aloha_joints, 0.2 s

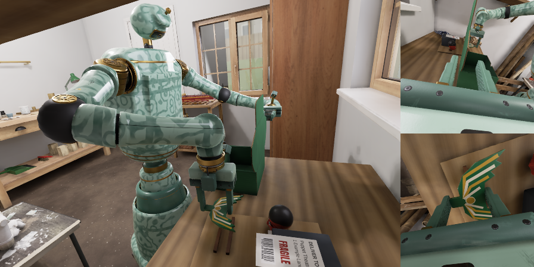R joints 70 65 -81 105 -134 91 101, 448 -355 79, 1 -1 -100, 100 5 1, 63. L joints 55 38 -53 58 -59 97 -131, 544 174 194, -4 -100 0, -100 4 1, 35. Torso joints 297. Base. Camera 603 -768 427, -38 88 -30, 93 36 -11
[0.961, 0.665, -0.925, 1.012, -1.023, 1.685, -2.290, 0.32, 1.216, 1.137, -1.409, 1.827, -2.339, 1.582, 1.767, 0.57, 0.297, 0.000, 0.000, 0.000]

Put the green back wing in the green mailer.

[0.962, 0.664, -0.926, 1.010, -1.023, 1.687, -2.291, 0.32, 1.278, 1.122, -1.389, 1.947, -2.370, 1.722, 1.889, 0.48, 0.297, 0.000, 0.000, 0.000]
